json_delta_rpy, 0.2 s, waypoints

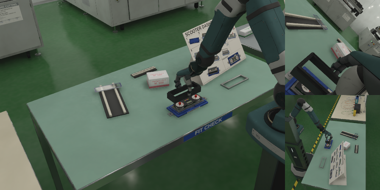R 89 -502 104, -1 0 -100, 4 -100 0, 53, tips 15 12 124, 24 80 125, 7 80 125. Base. Camera 808 430 871, -39 -73 -56, -86 51 -7

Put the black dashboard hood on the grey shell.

{"arm": {"position": {"x": 0.7, "y": 0.0, "z": 0.1}, "grip": 0.40, "thumb": {"thumb_x": 0.0, "thumb_y": 8.9, "thumb_z": -0.9}, "index": {"index_x": -1.0, "index_y": -4.3, "index_z": -0.7}, "middle": {"middle_x": -0.1, "middle_y": -4.2, "middle_z": -0.7}}, "base": {"forward": -22.6, "left": 0.0, "turn_left": 0.0}}
